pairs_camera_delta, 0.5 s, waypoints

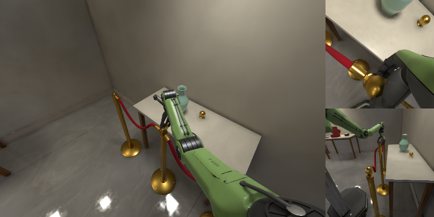R 9 111 778, -35 91 21, 53 1 85, 44, tips 14 17 124, 24 75 125, 7 76 125, -11 42 56. Base. Camera 1547, 0 -74 -67

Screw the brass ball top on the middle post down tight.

position x=+1 y=+3 z=-4 rotation rx=+2.4 ry=+49.5 rz=+46.5 grip=-15 thumb thumb_x=+3 thumb_y=+15 thumb_z=-3 index index_x=-1 index_y=-9 index_z=-2 middle middle_x=+0 middle_y=-9 middle_z=-2 ring ring_x=+0 ring_y=+0 ring_z=+0 | base forward=+0 left=+0 turn_left=+0.0
